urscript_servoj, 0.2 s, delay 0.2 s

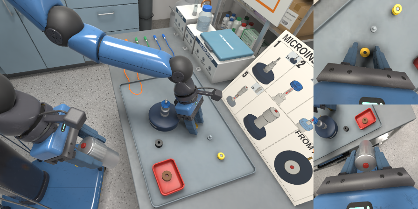R joints -25 -16 136 -12 -92 -160, 402 -116 168, 51 1 -86, 3 -100 0, 46. L joints -13 31 52 9 -60 159, 679 48 22, 36 -22 -91, -52 -86 0, 43. Torso joints 785. Camera 521 -291 564, 4 62 -79, 100 -1 4
servoj([-0.4368, -0.2774, 2.3799, -0.2062, -1.5991, -2.7885]) # right
rq_move(130) # right
servoj([-0.2242, 0.5475, 0.9050, 0.1577, -1.0399, 2.7704]) # left
rq_move(138) # left
set_torso([0.785])

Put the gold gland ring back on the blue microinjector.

servoj([-0.4378, -0.2782, 2.3821, -0.2070, -1.5996, -2.7879]) # right
rq_move(157) # right
servoj([-0.2242, 0.5468, 0.9090, 0.1574, -1.0438, 2.7710]) # left
rq_move(247) # left
